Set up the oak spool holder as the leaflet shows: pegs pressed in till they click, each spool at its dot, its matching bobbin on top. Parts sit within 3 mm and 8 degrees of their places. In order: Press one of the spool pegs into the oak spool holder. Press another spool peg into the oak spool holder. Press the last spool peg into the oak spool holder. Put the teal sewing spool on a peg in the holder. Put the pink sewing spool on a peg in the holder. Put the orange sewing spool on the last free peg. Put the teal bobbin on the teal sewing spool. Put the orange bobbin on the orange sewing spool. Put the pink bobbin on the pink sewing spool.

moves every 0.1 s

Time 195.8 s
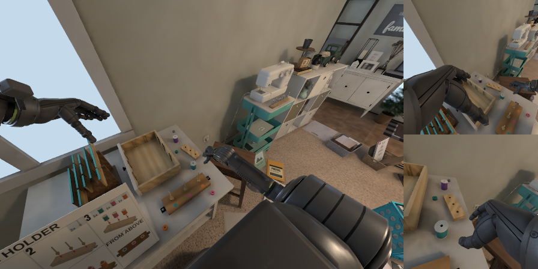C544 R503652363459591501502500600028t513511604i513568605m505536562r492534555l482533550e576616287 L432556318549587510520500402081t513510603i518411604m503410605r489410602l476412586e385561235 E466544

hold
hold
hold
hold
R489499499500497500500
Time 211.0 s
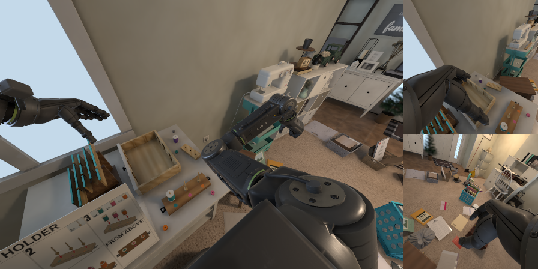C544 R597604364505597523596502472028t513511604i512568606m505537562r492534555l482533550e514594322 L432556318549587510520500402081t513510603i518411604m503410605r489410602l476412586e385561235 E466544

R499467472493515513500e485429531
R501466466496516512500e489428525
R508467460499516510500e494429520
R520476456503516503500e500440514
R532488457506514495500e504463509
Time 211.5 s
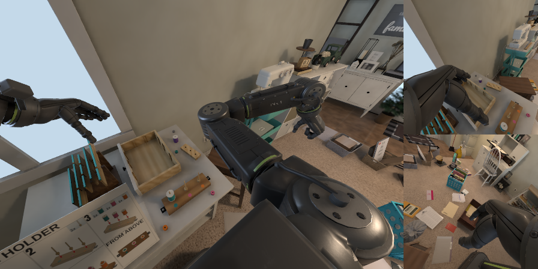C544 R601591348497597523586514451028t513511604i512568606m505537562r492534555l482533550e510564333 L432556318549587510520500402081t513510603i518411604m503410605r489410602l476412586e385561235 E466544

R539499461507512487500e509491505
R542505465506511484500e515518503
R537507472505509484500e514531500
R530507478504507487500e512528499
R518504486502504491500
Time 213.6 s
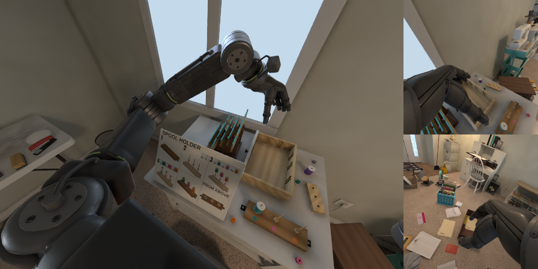C545 R639594154536593489469500405028t513511604i512568606m505537562r492534555l482533550e604569250 L560556325526587457414500448081t513510603i518411604m503410605r489410602l476412586e466560340 E536545

E617503
E588502
E555501
hold
hold
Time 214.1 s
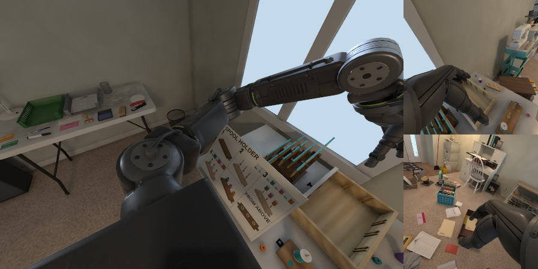C546 R591593101527593474430500428028t513511604i512568606m505537562r492534555l482533550e602569202 L595556288504587450400500492081t513510603i518411604m503410605r489410602l476412586e518560344 E562546

hold
hold
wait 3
B500502500
B501507501
B502514502
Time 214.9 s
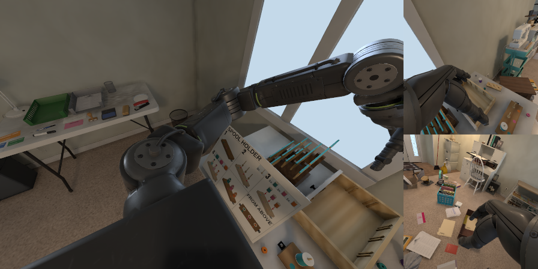C546 R589594100526593474429500429028t513511604i512568606m505537562r492534555l482533550e601569202 L596556287503587450400500493081t513510603i518411604m503410605r489410602l476412586e519560345 E563546

B503521503
B504528504
B504534505
B505540506
B506546506
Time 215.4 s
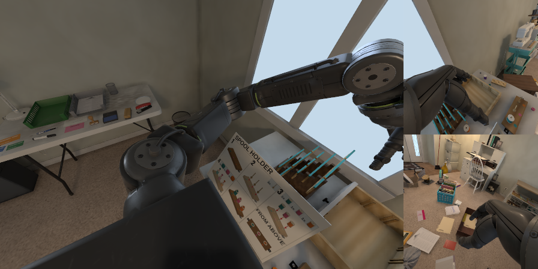C546 R589594100527593474429500429028t513511604i512568606m505537562r492534555l482533550e601569202 L596556288503587450400500493081t513510603i518411604m503410605r489410602l476412586e519560345 E563546

B506551507
B507555508
B508560509
B508564509
B508566509
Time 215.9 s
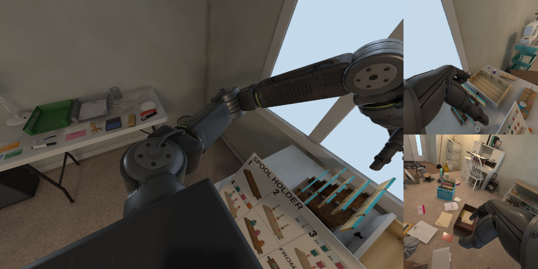C546 R589594100526593474429500429028t513511604i512568606m505537562r492534555l482533550e601569202 L596556288503587450400500493081t513510603i518411604m503410605r489410602l476412586e519560345 E563546

B508569509
B509571510
B509572510
B509572510
B509572510
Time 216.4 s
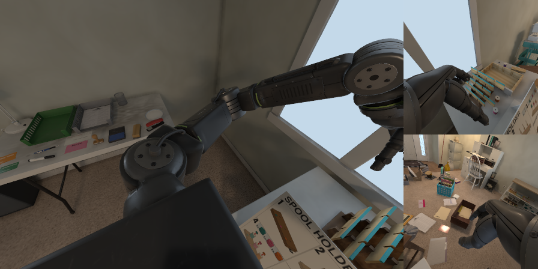C546 R589593100527593474429500429028t513511604i512568606m505537562r492534555l482533550e601569201 L596556287503587450400500493081t513510603i518411604m503410605r489410602l476412586e519560344 E563546

B509572511
B508571510
B508568509
B508565509
B508562509
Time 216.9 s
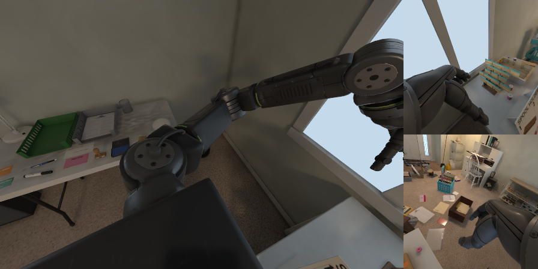C546 R589593099527593473429500429028t513511604i512568606m505537562r492534555l482533550e602569200 L596556287503586450400500493081t513510603i518411604m503410605r489410602l476412586e520560344 E563546

B508558508
B507554508
B506549507
B505544506
B505538505
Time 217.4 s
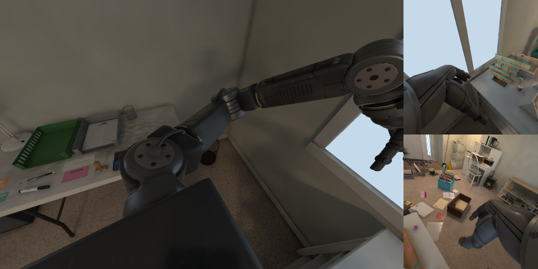C546 R589593099527593473429500429028t513511604i512568606m505537562r492534555l482533550e602569200 L596556287503586450400500493081t513510603i518411604m503410605r489410602l476412586e519560343 E563546

B504532505
B503525504
B502519503
B502512502
B502506501
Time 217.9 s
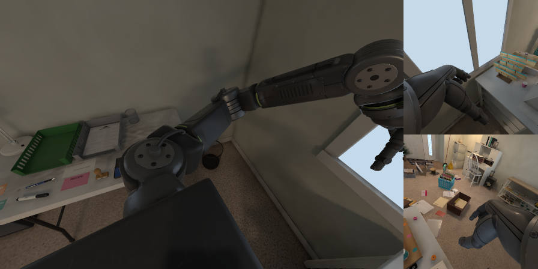C546 R589593099526593473429500429028t513511604i512568606m505537562r492534555l482533550e601569200 L596556287503586450400500493081t513510603i518411604m503410605r489410602l476412586e519560343 E563546

B503504506
B507508518
B514514533
B520521548
B524527559
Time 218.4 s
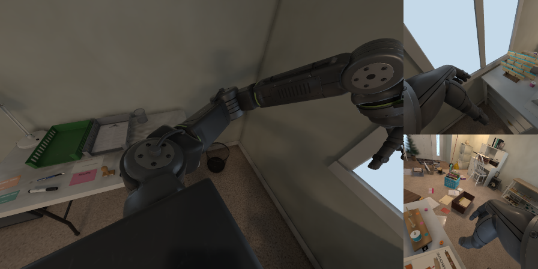C545 R589594101527593474429501429028t513511604i512568606m505537562r492534555l482533550e602569209 L596556288504587451400500493081t513510603i518411604m503410605r489410602l476412586e516561350 E563546

B527531567
B529533572
B530534574
B529533572
B527531568
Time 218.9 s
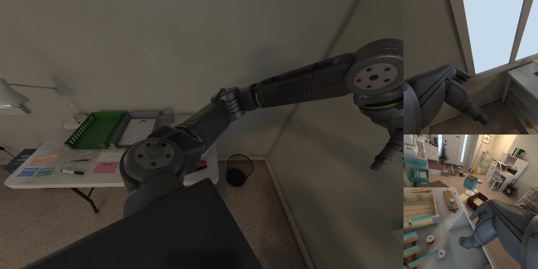C546 R589594099526593474429500429028t513511604i512568606m505537562r492534555l482533550e601569201 L596556287503587450400500493081t513510603i518411604m503410605r489410602l476412586e519560344 E563546

B524527560
B520522550
B515516537
B509511523
hold
